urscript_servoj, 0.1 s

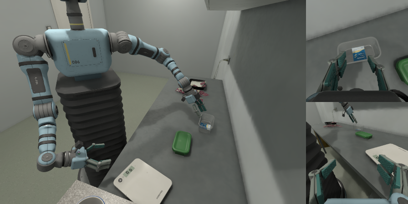R joints 18 2 55 -108 87 -107, 369 -8 79, -3 94 -34, 100 3 0, 108. L joints -29 69 81 38 -29 45, 320 631 108, 49 37 -79, 48 -87 -11, 60. Torso joints 398. Camera 887 -21 656, -77 39 -51, 44 90 2
servoj([0.3117, 0.0274, 0.9574, -1.8920, 1.5138, -1.8744]) # right
rq_move(25) # right
servoj([-0.5051, 1.2113, 1.4198, 0.6655, -0.4984, 0.7805]) # left
rq_move(127) # left
set_torso([0.398])

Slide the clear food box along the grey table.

servoj([0.2925, 0.0284, 1.0290, -1.8932, 1.5298, -1.8253]) # right
servoj([-0.5692, 1.2772, 1.4541, 0.6456, -0.4771, 0.8856]) # left
set_torso([0.381])
